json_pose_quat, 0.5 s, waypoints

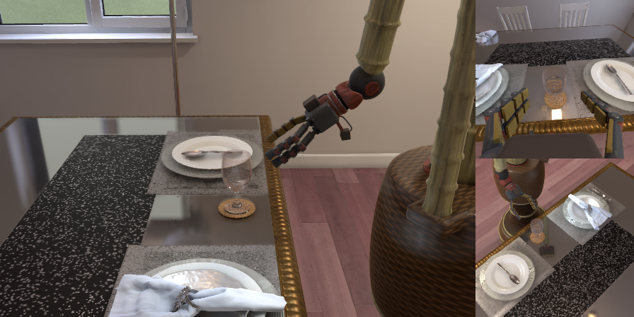R 442 194 180, 44 65 -62, 83 -56 0, 112. Camera -440 857 667, 76 -49 -42, -54 -84 -1
{"arm": {"position": [0.442, 0.194, 0.180], "rotation": [0.204, -0.794, -0.423, -0.385], "gripper": 0.112}}

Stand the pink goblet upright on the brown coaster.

{"done": true}
